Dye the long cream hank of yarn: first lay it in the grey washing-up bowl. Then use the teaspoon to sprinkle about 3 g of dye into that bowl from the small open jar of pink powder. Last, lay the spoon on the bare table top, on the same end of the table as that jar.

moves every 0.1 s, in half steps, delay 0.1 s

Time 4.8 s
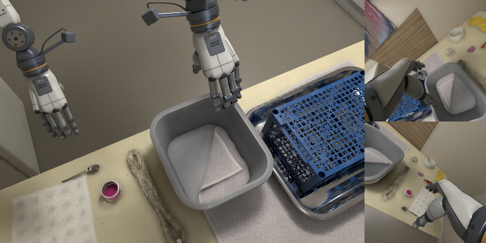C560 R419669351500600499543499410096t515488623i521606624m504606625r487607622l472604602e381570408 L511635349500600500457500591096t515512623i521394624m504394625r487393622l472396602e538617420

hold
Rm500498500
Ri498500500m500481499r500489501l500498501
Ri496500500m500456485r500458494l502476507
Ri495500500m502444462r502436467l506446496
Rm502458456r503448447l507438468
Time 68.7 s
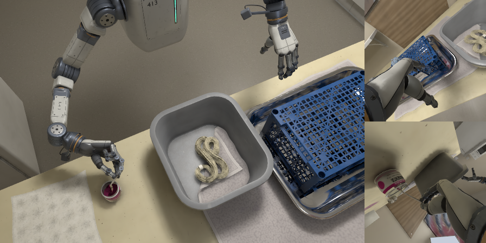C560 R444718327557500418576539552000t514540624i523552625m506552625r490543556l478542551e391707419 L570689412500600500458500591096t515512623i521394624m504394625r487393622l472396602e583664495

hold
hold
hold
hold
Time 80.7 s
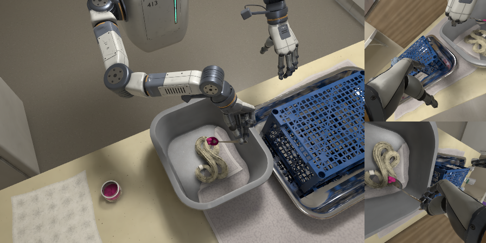C560 R539694344530562427554552566000t515540624i524553625m506553625r490543556l478542551e454666377 L570689412500600500458500591096t515512623i521394624m504394625r487393622l472396602e583665494

R480498482524500474500
R480496482525500473500
R480498482524500474500
R482498483520500477500
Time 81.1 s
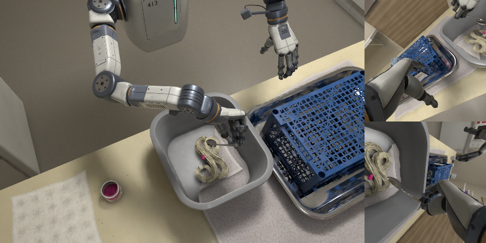C560 R535693341543567439562526574000t515540624i524553625m506553625r490543556l478542551e445672375 L570689412500600500457500591096t515512623i521394624m504394625r487393622l472396602e583665494

R487498487517500482500
R492500491511500488500
R495500496506500494500
Rt500509497i499495498m499494497
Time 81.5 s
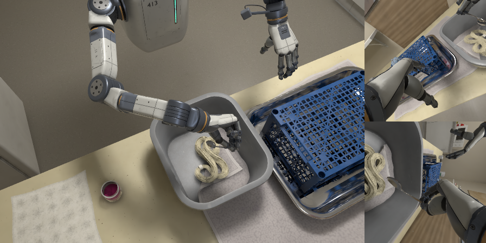C560 R533693339552567447564510576000t514540624i524553625m506553625r490543556l478542551e440676376 L570689412500600500457500591096t515512623i521394624m504394625r487393622l472396602e583665494

hold
hold
R494484502496500501500
R487464502492498498500
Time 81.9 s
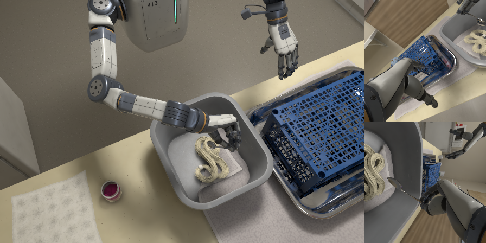C560 R532693339552567447564510576000t514540624i524553625m505552625r490543556l478542551e440677376 L570689412500600500457500591096t515512623i521394624m504394625r487393622l472396602e583665494

R477440501489496498500
R469422501484494498500
R454418500479494497500
R437426497476492497500
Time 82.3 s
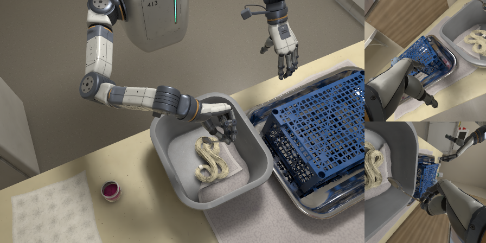C560 R527678339555560442562518576000t514540624i524553625m505552625r490543556l478542551e436672374 L570689412500600500458500591096t515512623i521394624m504394625r487393622l472396602e583665494

R421446491475492495500
R409464484473492496500
R403482481473492496500
R400494481475492495500
